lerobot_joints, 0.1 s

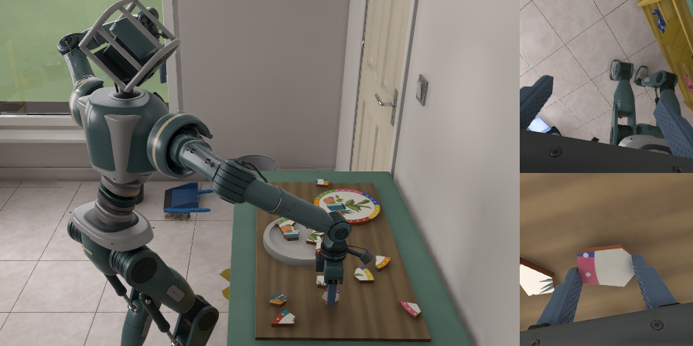R joints 63 112 -97 89 -78 58 21, 178 -662 62, 0 0 -100, -75 -66 1, 55. L joints 143 67 -106 114 -57 110 -129, 329 301 399, 0 -1 -100, 0 -100 1, 110. Torso joints 388. Base. Camera -791 -1342 1033, 63 62 -47, 70 -71 1
{"right_j1.pos": 62.7, "right_j2.pos": 112.2, "right_j3.pos": -97.4, "right_j4.pos": 88.7, "right_j5.pos": -77.8, "right_j6.pos": 57.9, "right_j7.pos": 21.1, "right_grip.pos": 50, "left_j1.pos": 142.6, "left_j2.pos": 66.6, "left_j3.pos": -106.5, "left_j4.pos": 114.2, "left_j5.pos": -57.2, "left_j6.pos": 110.2, "left_j7.pos": -129.4, "left_grip.pos": 100, "t1.pos": 387.8, "forward.pos": 0.0, "left.pos": 0.0, "turn_left.pos": 0.0}

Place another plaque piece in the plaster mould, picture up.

{"right_j1.pos": 61.8, "right_j2.pos": 112.2, "right_j3.pos": -92.5, "right_j4.pos": 93.8, "right_j5.pos": -80.6, "right_j6.pos": 61.1, "right_j7.pos": 29.7, "right_grip.pos": 43, "left_j1.pos": 142.7, "left_j2.pos": 66.5, "left_j3.pos": -106.5, "left_j4.pos": 114.0, "left_j5.pos": -57.1, "left_j6.pos": 110.2, "left_j7.pos": -129.4, "left_grip.pos": 100, "t1.pos": 386.7, "forward.pos": -0.2, "left.pos": -0.1, "turn_left.pos": 0.0}
